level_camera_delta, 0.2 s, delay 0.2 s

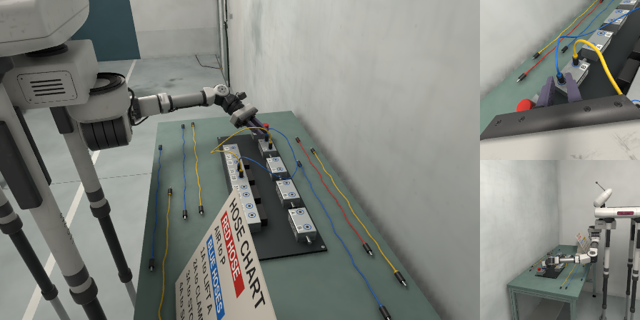R 73 571 1066, 71 47 -52, -59 0 -81, 22. Base. Camera 648, -1 55 84, 100 2 0

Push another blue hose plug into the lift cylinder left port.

R502422491527518528500 B500500500
